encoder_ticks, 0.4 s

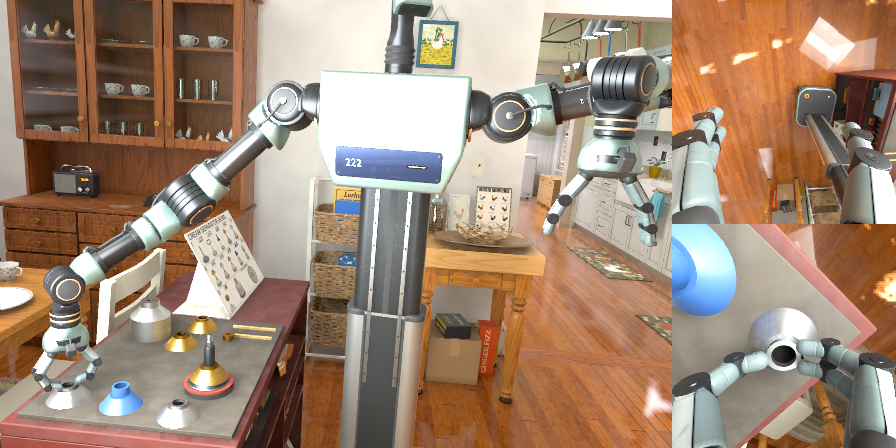R joints 11 42 36 48 -61 3, 350 -639 40, 1 -1 -100, 76 -65 2, 27, tips 0 -24 129, 12 20 131, -12 20 131. L joints 6 106 130 -74 84 -52, 358 374 500, 0 0 -100, 0 -100 0, 126, tips 0 75 145, 12 -74 147, -12 -74 147. Torso joints 938. Base. Camera 1253 137 667, -96 -21 -21, -22 97 5
2177,2528,2462,2593,1354,2081,27,0,-24,129,12,20,131,-12,20,131,2113,3252,3525,1205,3009,1459,126,0,75,145,12,-74,147,-12,-74,147,938,0,0,2048

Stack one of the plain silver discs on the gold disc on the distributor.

2110,2564,2577,2624,1314,2140,12,0,-17,127,12,14,129,-12,14,129,2119,3241,3526,1200,3019,1462,126,0,75,145,12,-74,147,-12,-74,147,938,0,0,2048
